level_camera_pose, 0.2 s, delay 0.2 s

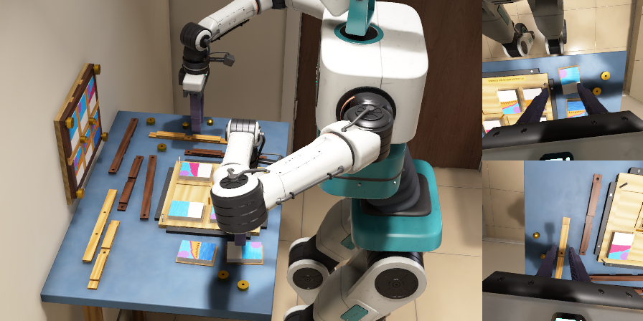R -100 1149 1683, 0 100 0, -14 0 -99, 31. L 17 1145 1261, 0 100 0, -3 0 -100, 74. Base. Camera 1207, 1 60 80, 100 -1 0
R475787671500600500486500401031 L504786565500600500497500400074 B500500500

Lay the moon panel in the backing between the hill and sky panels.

L506787559500600500498500400074
